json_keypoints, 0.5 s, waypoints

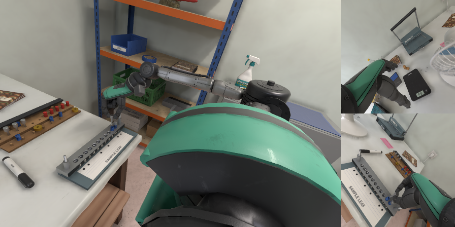R 411 -495 857, 5 2 -100, 94 34 5, 1, tips 15 36 124, 16 59 125, 6 45 64, -10 42 57, -22 41 52. L 515 242 1132, 0 0 -100, -100 0 0, 96, tips 15 12 123, 21 -106 124, 4 -106 125, -13 -107 122, -28 -104 102. Base. Head -72 30. Camera 128 -86 1227, 15 -82 -55, -93 -31 21
{"right": {"points": [404.5, -497.5, 977.1, 400.7, -498.9, 856.7, 420.8, -491.7, 857.8], "thumb": [15.3, 35.7, 124.3], "index": [15.7, 59.0, 125.1], "middle": [6.4, 45.0, 63.9], "ring": [-10.4, 42.0, 57.1], "little": [-21.6, 41.1, 52.2]}, "left": {"points": [514.7, 241.7, 1252.5, 457.1, 241.7, 1132.3, 573.1, 241.7, 1132.7], "thumb": [15.1, 12.0, 123.1], "index": [21.1, -105.7, 124.2], "middle": [4.0, -106.2, 125.3], "ring": [-12.5, -106.9, 121.5], "little": [-28.1, -104.4, 102.2]}, "base": [0.0, 0.0, 0.000], "head": [-1.255, 0.524]}

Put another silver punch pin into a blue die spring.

{"right": {"points": [404.9, -498.1, 972.3, 401.1, -499.7, 851.9, 419.8, -492.7, 852.9], "thumb": [16.0, 43.4, 122.3], "index": [16.7, 51.7, 123.0], "middle": [6.3, 45.0, 63.8], "ring": [-10.6, 42.2, 56.8], "little": [-21.2, 40.9, 52.7]}, "left": {"points": [515.6, 241.5, 1252.2, 457.5, 241.4, 1132.3, 573.5, 241.5, 1132.2]}, "base": [-0.1, 0.3, 0.000], "head": [-1.254, 0.524]}
